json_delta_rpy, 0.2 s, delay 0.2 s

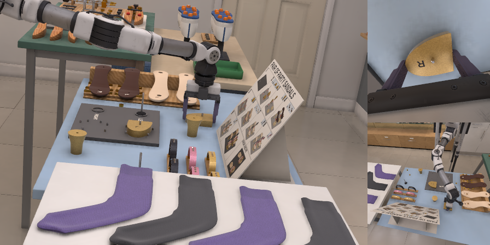R 901 47 20, 0 0 -100, 100 -7 0, 90. Base. Camera 703 -1860 687, 7 94 -34, 99 -3 12

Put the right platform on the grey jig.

{"arm": {"position": {"x": -1.1, "y": 0.0, "z": 21.7}, "grip": 0.71}}
